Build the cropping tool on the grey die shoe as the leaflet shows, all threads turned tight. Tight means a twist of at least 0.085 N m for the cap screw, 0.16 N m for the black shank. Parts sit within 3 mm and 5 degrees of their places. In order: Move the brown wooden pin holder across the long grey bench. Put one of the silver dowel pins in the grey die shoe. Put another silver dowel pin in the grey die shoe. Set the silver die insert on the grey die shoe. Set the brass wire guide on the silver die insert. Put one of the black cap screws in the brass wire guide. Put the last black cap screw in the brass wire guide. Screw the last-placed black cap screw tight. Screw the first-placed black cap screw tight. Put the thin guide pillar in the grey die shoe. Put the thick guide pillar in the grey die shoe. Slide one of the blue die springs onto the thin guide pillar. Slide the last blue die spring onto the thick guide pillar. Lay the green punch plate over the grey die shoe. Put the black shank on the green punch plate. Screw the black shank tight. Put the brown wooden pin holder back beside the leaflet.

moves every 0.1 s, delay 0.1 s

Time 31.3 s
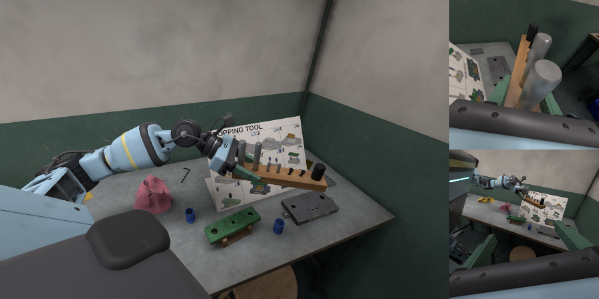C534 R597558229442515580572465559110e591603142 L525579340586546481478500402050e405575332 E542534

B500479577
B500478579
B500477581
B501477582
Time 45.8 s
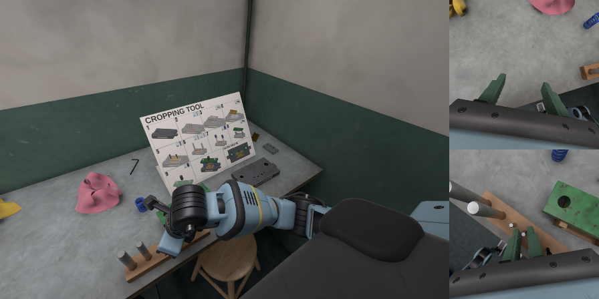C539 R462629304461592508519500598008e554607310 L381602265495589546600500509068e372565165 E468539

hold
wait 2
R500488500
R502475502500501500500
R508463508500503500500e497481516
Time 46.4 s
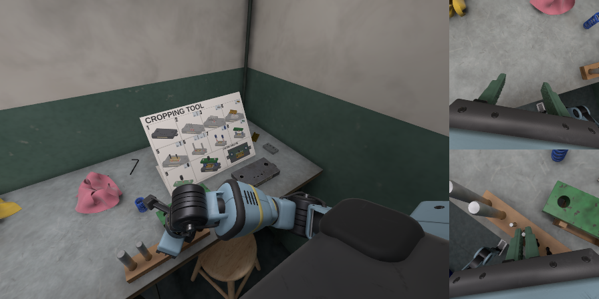C539 R462627304461592507519500598006e553606310 L381602265495589546600500509068e372565165 E468539

R517459515500507500500e506474522
R530470527500512500500e524475522
R541487536500516500500e543478518
R546498541500517500500e551484510
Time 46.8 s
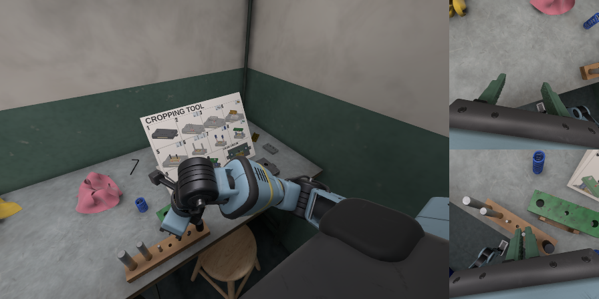C539 R472612313462592513533500594006e563595320 L381603265495589546600500509068e372566165 E468539

R547501542500518500500e550488501
R547503541500518499500
R547503542500518499500
R546504541500518499500
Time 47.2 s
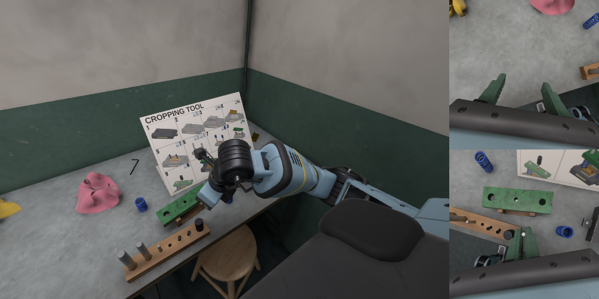C539 R490611329467592522554500584006e579591320 L381602265495588546600500509068e372565165 E468539

R547503542500519500500
R547502542501519500500
R547502541501518500500
R547503540500518500500
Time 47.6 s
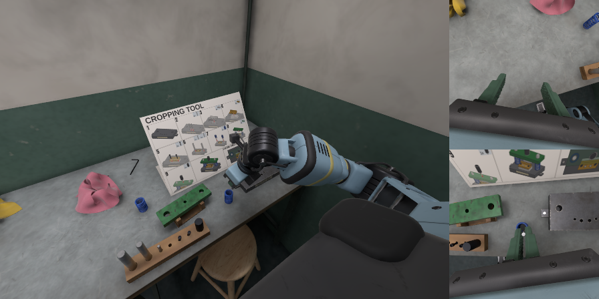C539 R511613346474592530575500566006e598585315 L381602265495588546600500509068e372565164 E468539

R547503540500518499500
R547504540500518499500
R542506536501516500500
R529511524501511500500
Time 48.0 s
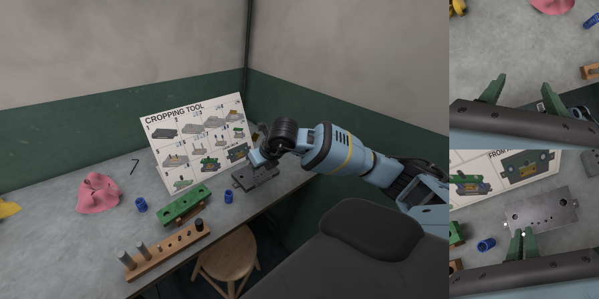C539 R532614363484592536590499543006e610577311 L381602265495588546600500509068e372565165 E468539

R515516513500506500500
R505512505
hold
hold
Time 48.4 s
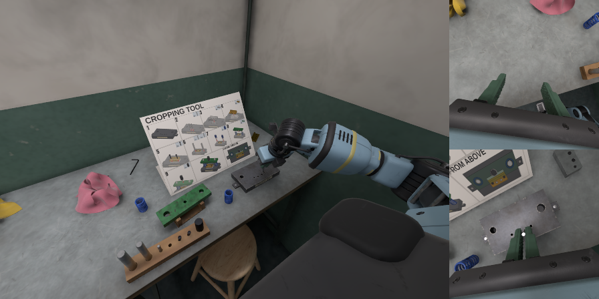C539 R541619370487592538595500532006e613576309 L381602265495589546600500509068e372565164 E468539

hold
hold
R500502500
R499505500
R499506500
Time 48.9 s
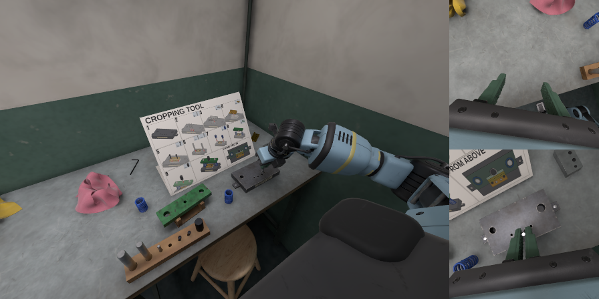C539 R541620370487592538595499533006e613576309 L381602265495589546600500509068e372565165 E468539

R499506500
R500506501
R500506501
R500506500
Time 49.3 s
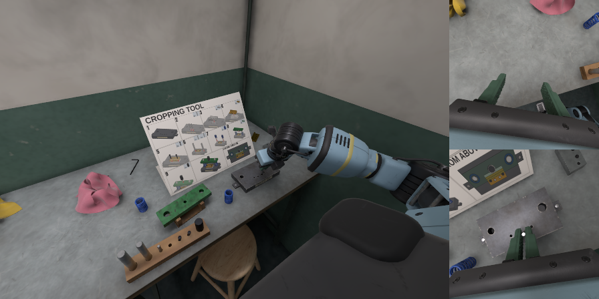C539 R541622371487592538595499533006e612577308 L381602265495589546600500509068e372565165 E468539

R499506499
R499505500
R500506500
R500506500
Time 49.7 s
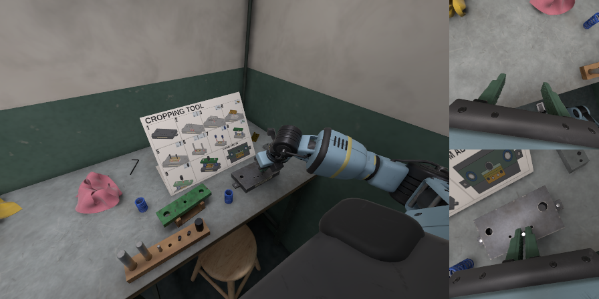C539 R541625371488592538595499533006e612578308 L381602265495589546600500509068e372565165 E468539

R500506500
R500505500
R500505500
R500505500
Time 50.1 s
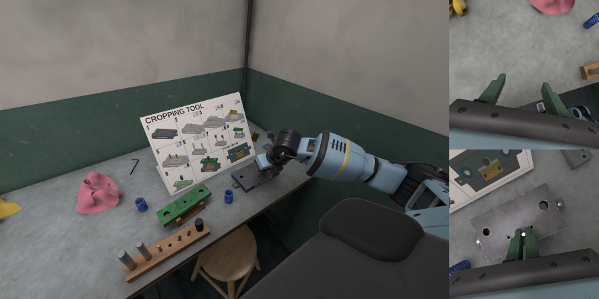C539 R541627371488592538595499533006e612579308 L381602265495589546600500509068e372565165 E468539

R500505500
R499504500
hold
hold
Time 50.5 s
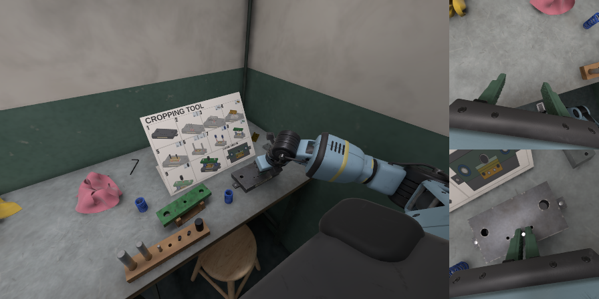C539 R541629371488592538595499533006e612579308 L381602265495589546600500509068e372565165 E468539

R500500500
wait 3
R500500500500500500511
hold
hold
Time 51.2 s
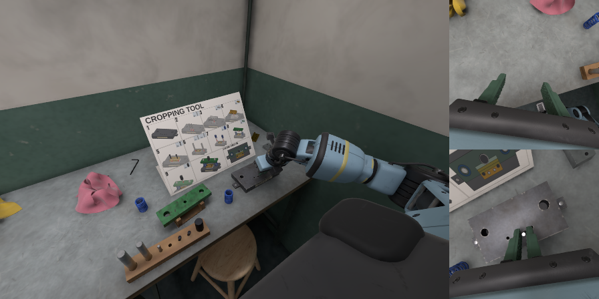C539 R541629371488592538595499533017e612579308 L381602265495589546600500509068e372565165 E468539

hold
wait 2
R500489500
R498477498500500500505
R486469489500495500500
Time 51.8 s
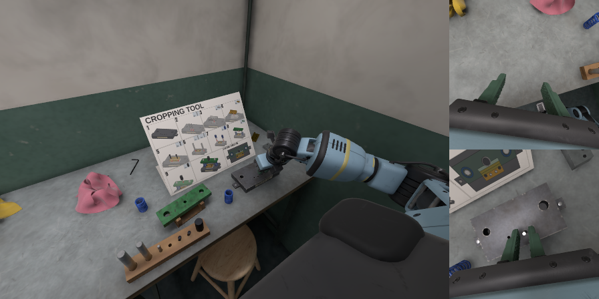C539 R541625370487592538595499533018e612579308 L381602265495589546600500509068e372565164 E468539

R472470477500490500500
R461478467500486500500
R455488461500484500500
R451492459500483500500
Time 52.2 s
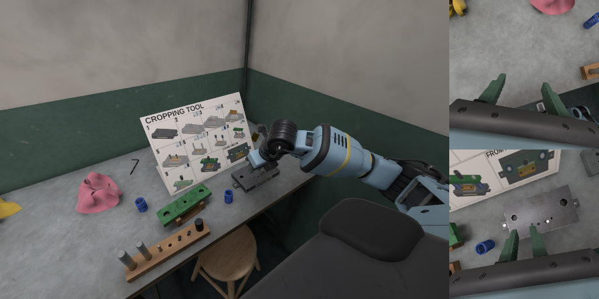C539 R527615360481592536588499548022e608579311 L381602265495589546600500509068e372565165 E468539

R451493459500482500500
R451492459500482500500
R451492458499482500500
R451492457499482500500
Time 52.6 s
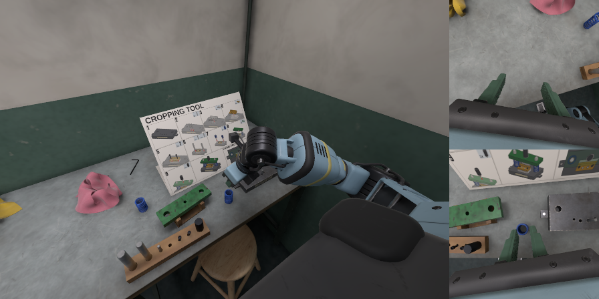C539 R505611342473592530572499569022e594587316 L381602265495589546600500509068e372565165 E468539

R452493458499483501500
R452493458500483501500
R452492458500482500500
R451492458500482500500e449495508
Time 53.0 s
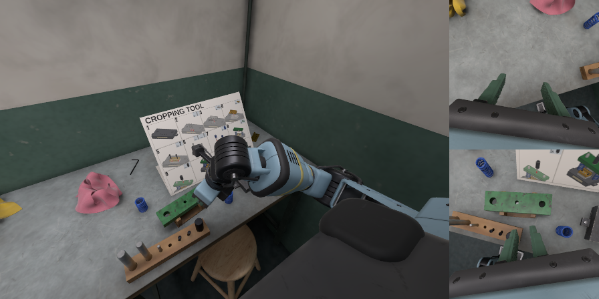C539 R481608322465592520549500587022e568592321 L381602265495589546600501509068e372565165 E468539

R452492458500482500500e451489507
R454493458499483500500e450493501
R458496461499484501500
R470505473500489501500
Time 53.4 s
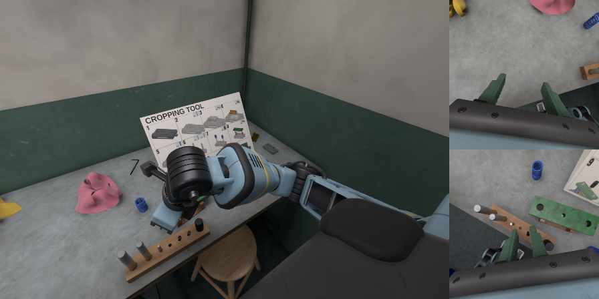C539 R463606307462592511527500596022e551589323 L381603265495589546600500509068e372565165 E468539

R484513486500494500500
R494511495
R498504499
hold
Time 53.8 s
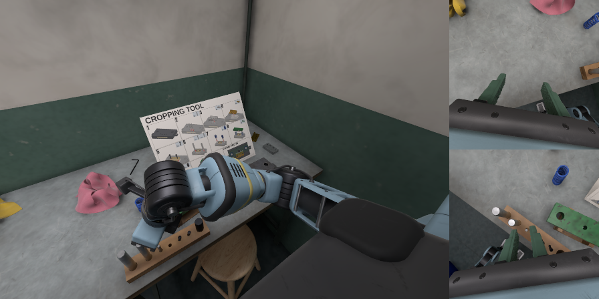C539 R456609301461592508519500598022e542591321 L381602265495589546600500509068e372565165 E468539

hold
R501510500
R501520500
R500527500
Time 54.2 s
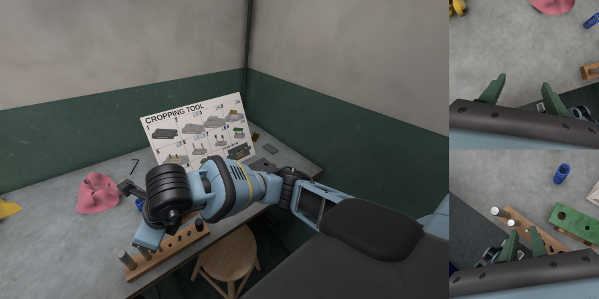C539 R456614301461592508519500598022e544593320 L381602265495589546600500509068e372565165 E468539

R499529501
R500530500
R501527500
R500519500
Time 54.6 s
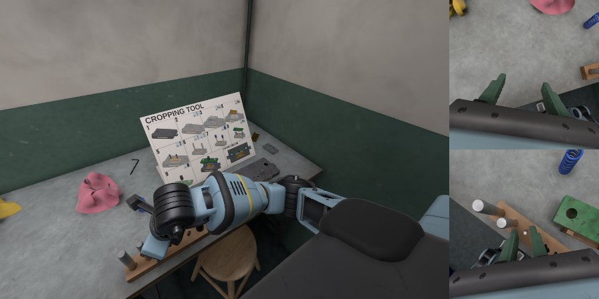C539 R456625301461592508519500598022e547597318 L381602265495589546600500509068e372565165 E468539

R500511500
R500504500
hold
hold
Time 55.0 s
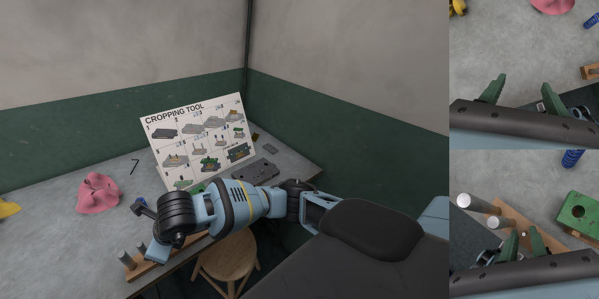C539 R456629301461592508519500598022e549599316 L381602265495589546600500509068e372565165 E468539

R500500500500500500478
hold
hold
hold
hold
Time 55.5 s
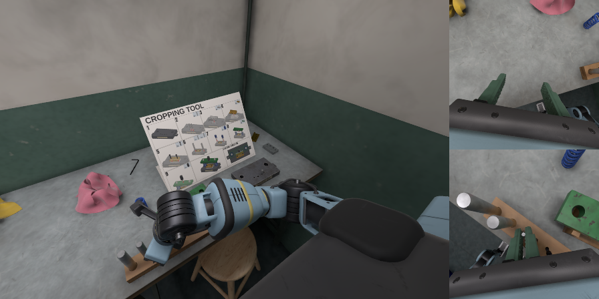C539 R456629301461592508519500598006e549599316 L381602265495589546600500509068e372565165 E468539

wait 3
R500489500
R503479501499502500500
R517474504499509499500
R533476508499517498500
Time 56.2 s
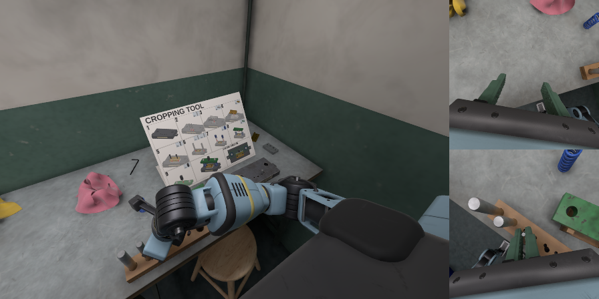C539 R458623302462592508522501597006e548597317 L381602265495589546600500509068e372565165 E468539

R548485511498524498500e529496507
R556495512498528497500e540485513
R559500513498530497500e544479513
R560501515498531497500e546476511
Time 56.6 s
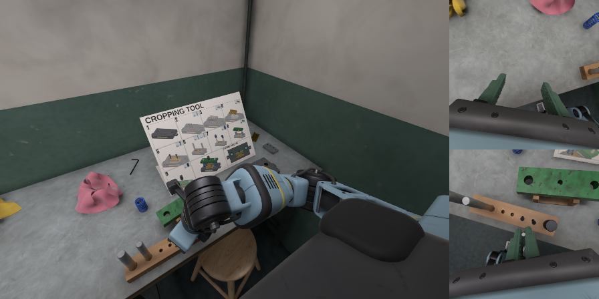C539 R478617305469593519556501583006e560594321 L381602265495588546600500509068e372566165 E468539

R559502518498532496500e546477507
R557500523498533497500e545475503
R553500530499533497500e544479499
R548500536500534497500e540484495
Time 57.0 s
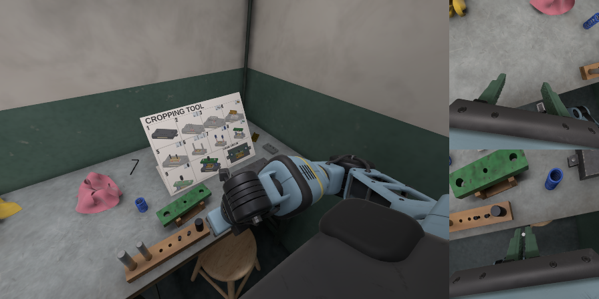C539 R506617315487595529591500542006e585582323 L381602265495589546600500509068e372565165 E468539

R542500542501534498500e533486493
R536500547502533499500e526487494
R530500552503532499500e516490497
R525499555504531499500e507492499
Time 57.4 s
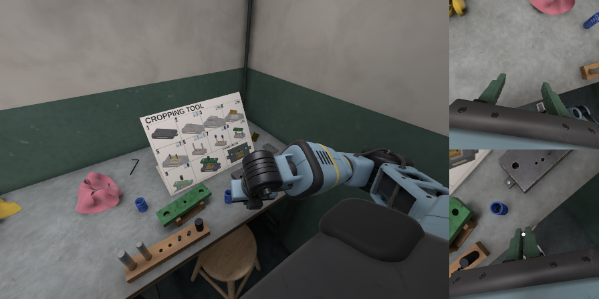C539 R522617332502595533600498499006e595577321 L381602265495589546600500509068e372565165 E468539

R522498555504531499500
R521499555504530499500
R519501553504528499500
R517503549504526499500
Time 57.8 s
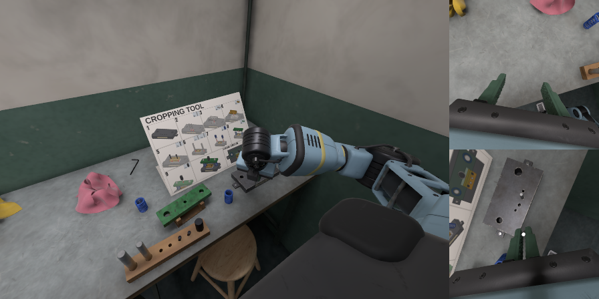C539 R533617358521592532586498450006e595575321 L381603265495589546600500509068e372565165 E468539

R511509533503518500500
R505515516502509500500
R502511505
R500504501
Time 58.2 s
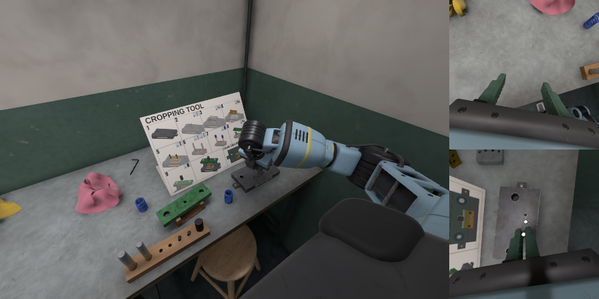C539 R537621368527591530576499435006e593576322 L381602265495589546600500509068e372565165 E468539

hold
hold
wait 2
R500502500
R500505501
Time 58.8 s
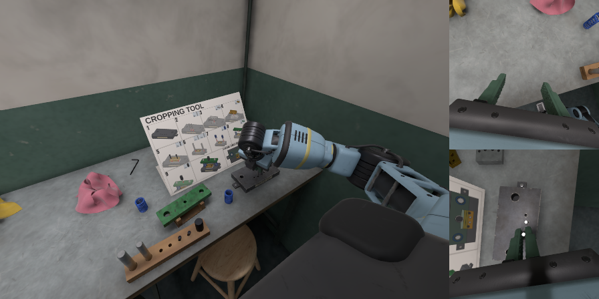C539 R537622368527591531576499435006e593577322 L381602265495589546600500509068e372566165 E468539

R501506501
R501506500
R500506500
R500506500
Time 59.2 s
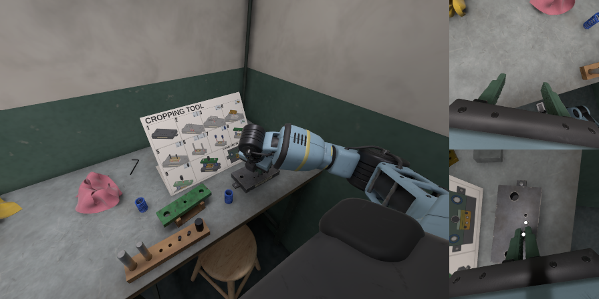C539 R537624368527591531576499435006e593577321 L381602265495589546600500509068e372565165 E468539

R500505500
R500505500
R499505500
R500506500
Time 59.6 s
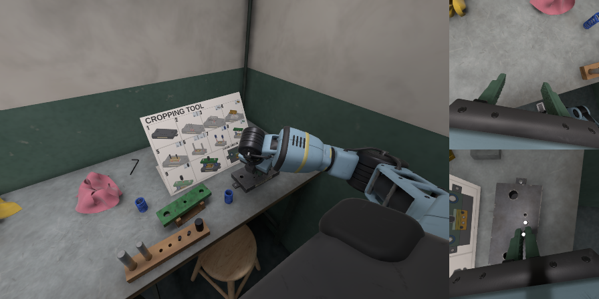C539 R537627368527591531576499435006e593578321 L381602265495589546600500509068e372566165 E468539

R500506500499500500500
R500506500
R500505500
hold
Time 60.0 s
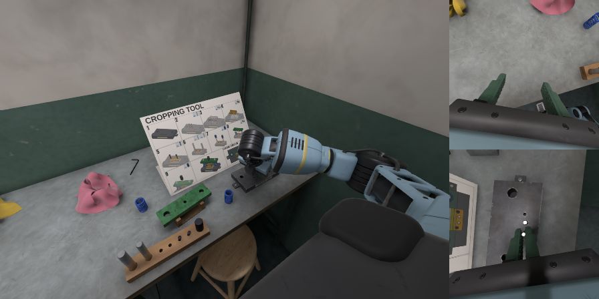C539 R537629368527591530576499435006e592579321 L381602265495589546600500509068e372566165 E468539

hold
R500500500
hold
hold
hold
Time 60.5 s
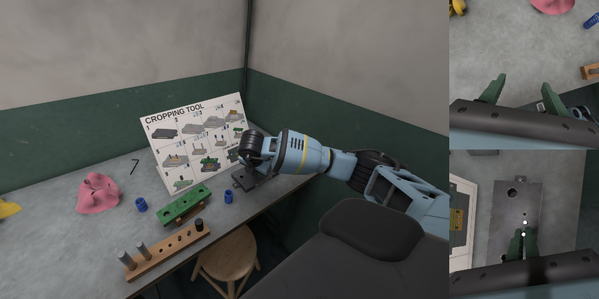C539 R537629368527592530576499435006e592579321 L381602265495589546600500509068e372566165 E468539

R500500500500500500511
hold
hold
hold
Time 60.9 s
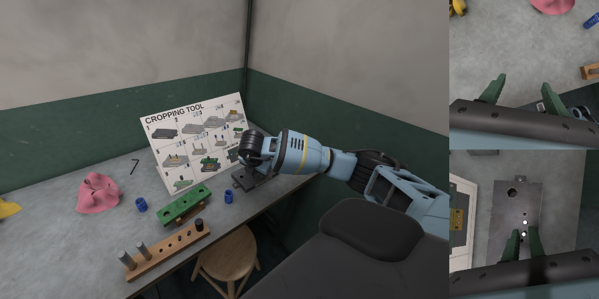C539 R537629368527591530576499435017e592579321 L381602265495589546600500509068e372565165 E468539

R500489500
R501479503500499500540
R507475515501490500500
R513479529501479500500
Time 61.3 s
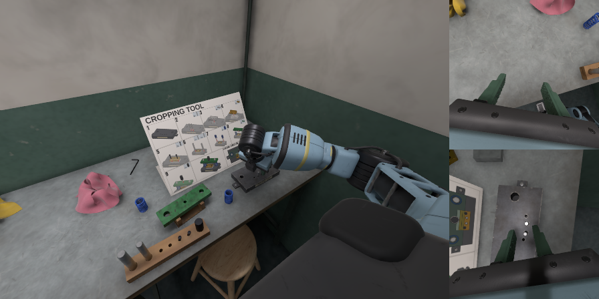C539 R538623369526591531578499437039e593578321 L381602265495589546600500509068e372565165 E468539

R518490540500471500500
R520501546500466500500
R521507547501464500500
R521508547502464501500
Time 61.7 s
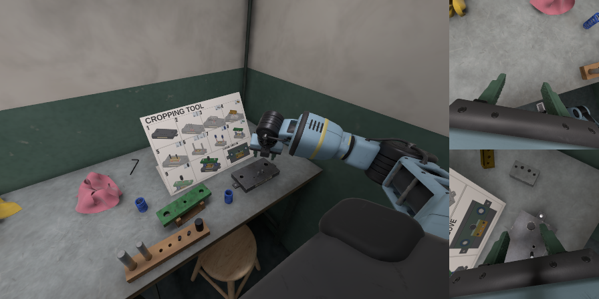C539 R546620387510591539597499477057e601571320 L381602265495589546600500509068e372565165 E468539

R520508544501466501500
R518507540501469501500e500494502
R516507537501471501500
R516507534501474500500
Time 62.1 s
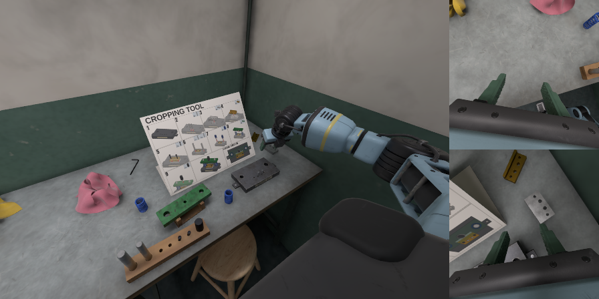C539 R555623405489591541597500525057e604568319 L381602265495589546600500509068e372565165 E468539

R514509531501476500500
R510513522501482500500
R506519513501489500500
R502514505500495500500
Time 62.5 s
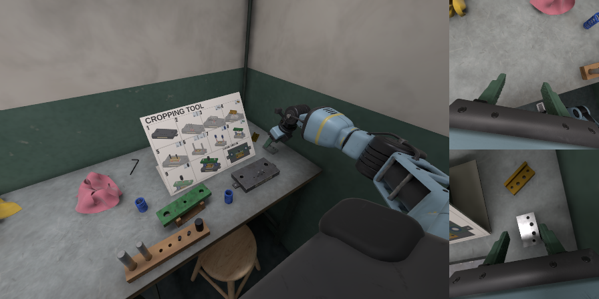C539 R561627416477590537584500554057e596570322 L381602265495589546600500509068e372565165 E468539

R500506501500498500500
hold
R500500500
R500501500
R501506501
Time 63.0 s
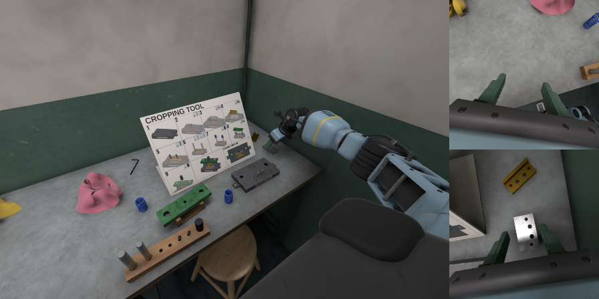C539 R561630417476590536583500556057e594571323 L381602265495589546600500509068e372565165 E468539

R501513502
R501513502500501500500
R500509501
R500504500
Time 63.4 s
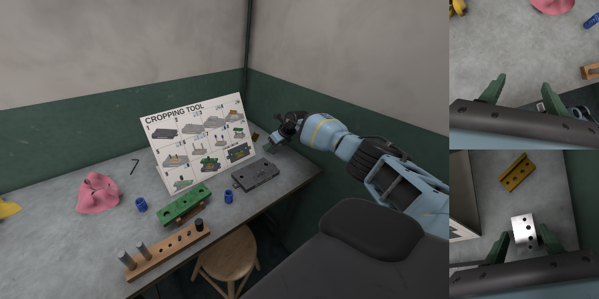C539 R562634418476590536583500556057e592573324 L381602265495589546600500509068e372565165 E468539

hold
hold
R500500500500500500460
R500500500500500500460
